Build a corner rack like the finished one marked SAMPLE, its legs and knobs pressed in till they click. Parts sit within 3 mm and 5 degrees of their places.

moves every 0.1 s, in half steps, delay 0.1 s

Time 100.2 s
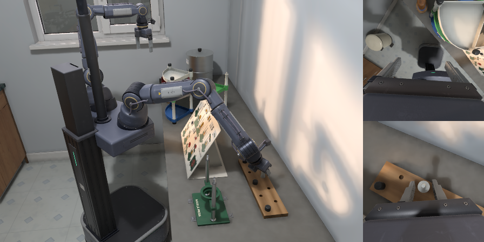C529 R590722521546581536561500421042e518624542 L438624696500600500572500430110e365563667

R498498498500500500460
R498498498500500500460
R498498500500500500460
hold
R498496500500500500461
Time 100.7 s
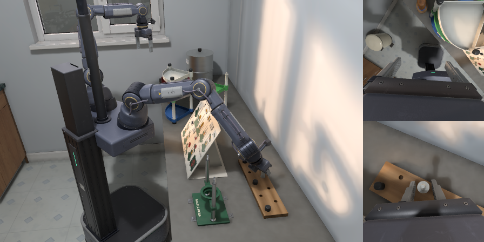C529 R590722521546581536561500421032e519625541 L438624696500600500572500430110e365563667

hold
hold
hold
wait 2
R496474502
R496448506e496464516
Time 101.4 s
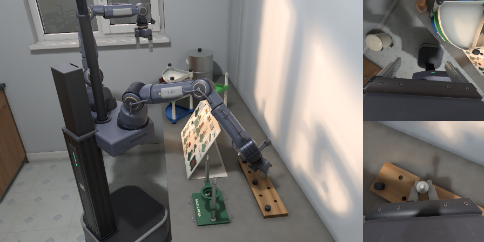C529 R590721521546581536561500421017e518625541 L438624696500600500572500430110e365563667

R490434520500496500500
R484436538500494500500
R479436562500490500500
R475434580500488500500
R473438590500488500500
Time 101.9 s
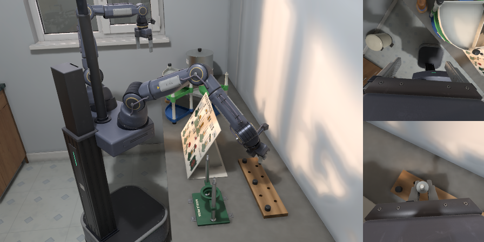C529 R587705531545581538565500424017e516610548 L438624696500600500572500430110e365563667

R473444594500488500500
R473450596500488502500e471442546
R473452600500488502500e469446546
R471456600500490500500e467450542
R471458602502490500500
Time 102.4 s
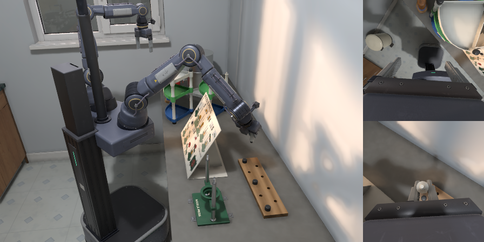C529 R581691557540581542572500431017e507592560 L438624696500600500572500430110e365564667

R471462602502490500500
R473464604500490500500
R473466602500492500500
R471466606500490500500
R471468604500490500500
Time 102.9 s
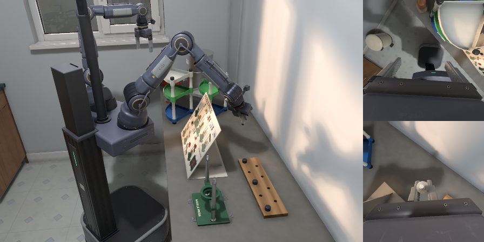C529 R574682584537581546578500437017e498581568 L438624696500600500572500430110e365564667

R473470604500492500500
R473472604500492500500e476484538
R471474606500492500500e477486542
R471478604500492500500e481490540
R471478604502492500500e483494540
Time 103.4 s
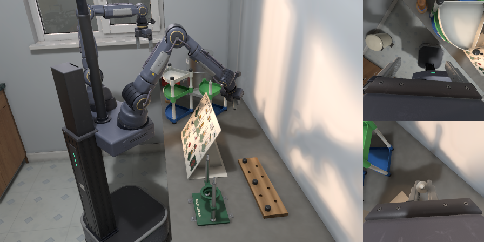C529 R567675612533581548582500443017e490575577 L438624696500600500572500430110e365564666

R471478604502490500500
R471480604500490500500
R471482606500492500500
R471482606500492500500
R469484606500492500500
